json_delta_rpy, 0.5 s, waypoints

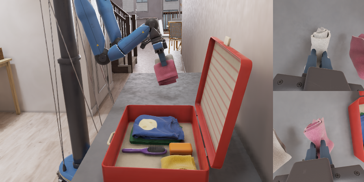R 504 -169 264, 30 -7 -95, -2 -100 7, 12. L 499 -9 260, 30 -6 -95, -2 -100 6, 14. Base. Camera 515 -1541 574, -12 94 -32, 99 11 -4

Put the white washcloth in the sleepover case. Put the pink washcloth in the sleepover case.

{"right": {"position": {"x": -0.2, "y": 0.2, "z": 0.2}, "rotation": {"roll": 0.2, "pitch": 0.0, "yaw": 0.0}, "grip": 0.09}, "left": {"position": {"x": 0.0, "y": -0.1, "z": 0.9}, "rotation": {"roll": 0.1, "pitch": 0.0, "yaw": 0.0}, "grip": 0.09}, "base": {"forward": 1.3, "left": -30.7, "turn_left": -0.5}}
